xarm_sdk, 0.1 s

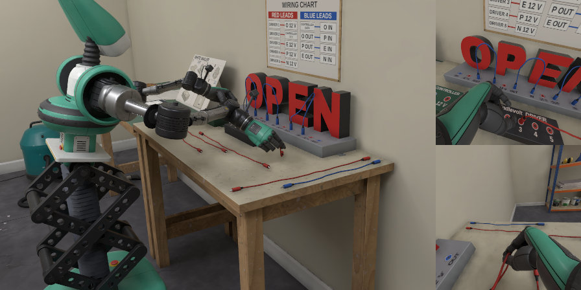R 603 -432 65, 70 -8 -71, -11 -99 1, 0, tips 13 41 125, 17 50 125, 6 45 63, -10 43 56, -22 42 51. L 634 -46 122, 34 -62 -71, -88 -48 1, 11, tips 15 -29 124, 15 -65 125, 6 -43 74, -10 -40 66, -21 -39 60. Base. Camera -256 -1699 578, 41 86 -31, 89 -45 -6
right.set_servo_cartesian([603.2, -432.1, 64.8, 179.2, -44.8, -5.6])
right.set_gripper_position(0)
right.move_thumb(13.1, 41.2, 125.0)
right.move_index(16.8, 50.2, 125.3)
right.move_middle(6.4, 45.0, 62.9)
right.move_ring(-10.2, 43.1, 56.0)
right.move_little(-22.0, 41.7, 50.9)
left.set_servo_cartesian([634.1, -45.8, 122.5, 179.5, -45.0, -61.0])
left.set_gripper_position(94)
left.move_thumb(14.8, -28.7, 124.0)
left.move_index(15.1, -65.4, 125.4)
left.move_middle(6.2, -43.3, 74.3)
left.move_ring(-9.7, -40.2, 66.0)
left.move_little(-21.3, -39.2, 59.7)
base.move(0.0, 0.0, 0.0)

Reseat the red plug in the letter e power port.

right.set_servo_cartesian([607.0, -448.6, 95.2, 179.2, -44.8, -5.7])
right.set_gripper_position(3)
right.move_thumb(16.4, 55.5, 120.6)
right.move_index(18.9, 38.2, 120.9)
right.move_middle(6.4, 45.0, 62.8)
right.move_ring(-10.7, 42.6, 55.6)
right.move_little(-21.5, 41.3, 51.6)
left.set_servo_cartesian([634.0, -45.9, 122.5, 179.6, -45.0, -61.0])
left.set_gripper_position(97)
left.move_thumb(14.7, -28.7, 124.0)
left.move_index(15.2, -65.7, 125.8)
left.move_middle(5.7, -43.1, 73.8)
left.move_ring(-9.8, -40.8, 65.5)
left.move_little(-21.1, -39.2, 59.8)
base.move(0.0, 0.2, 0.0)
